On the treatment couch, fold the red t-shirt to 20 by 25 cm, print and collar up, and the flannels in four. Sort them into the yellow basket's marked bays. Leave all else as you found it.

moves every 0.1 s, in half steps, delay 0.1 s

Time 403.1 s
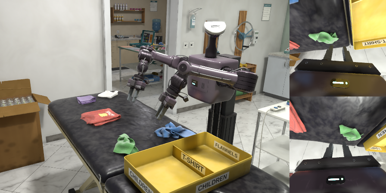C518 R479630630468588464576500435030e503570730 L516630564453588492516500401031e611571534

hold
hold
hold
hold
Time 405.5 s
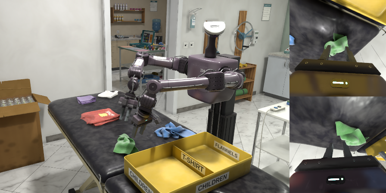C518 R468655609474590465580500441030e497577707 L488655561477595523427499431050e581575547

R488538477500496500500 L469540495497528497500
R493528482 L477532497497522497500
R495520487 L484522497498516499500
R499510493500500500500 L494510499
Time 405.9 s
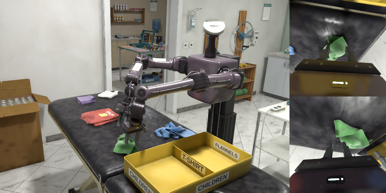C518 R465662605475590464582500443030e497582701 L481663560485595526415500447050e566580561

L502502501499502502500
hold
hold
L506498501
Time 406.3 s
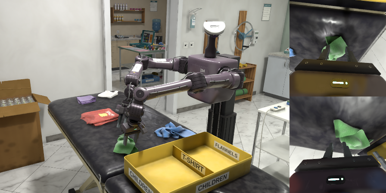C518 R464663604475590464582500443030e497583700 L480664560485595526414500449050e564582565

hold
R502498501500500496500 L506500502500500500504
R504498502496498489500 L506500502500502500500
R504500502493498480500 L506504502498504499508
R501502503490496472500 L506506502498506499500
